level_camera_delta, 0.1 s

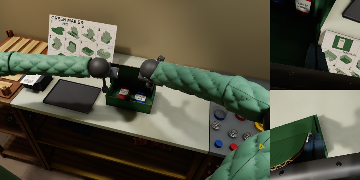R 115 728 778, 14 83 54, 95 3 -30, 2. L -89 726 830, 16 73 67, -98 3 20, 1. Base. Camera 896, 3 71 71, 100 -4 0

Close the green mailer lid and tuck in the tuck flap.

R497522483521497491498 L495523484523504497499 B500500500
